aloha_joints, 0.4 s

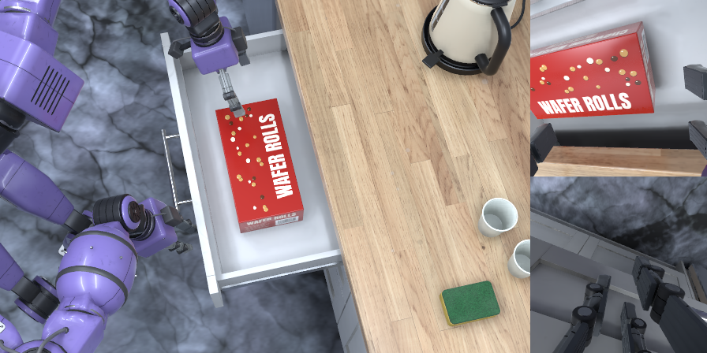R joints 129 34 -100 123 -118 62 -109, 435 156 809, 26 26 -93, -81 58 -6, 20. L joints -46 73 78 130 94 -67 60, 378 463 934, 37 -5 -93, -62 73 -28, 128. Torso joints 331. Camera 841 -98 2291, -21 30 -93, 84 54 -2
[-0.806, 1.277, 1.355, 2.272, 1.635, -1.164, 1.042, 1.00, 2.256, 0.599, -1.738, 2.148, -2.055, 1.079, -1.896, 0.16, 0.331]

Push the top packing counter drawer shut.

[-0.806, 1.279, 1.353, 2.269, 1.635, -1.163, 1.040, 1.00, 2.206, 0.547, -1.732, 2.023, -2.230, 1.033, -1.875, 0.16, 0.331]
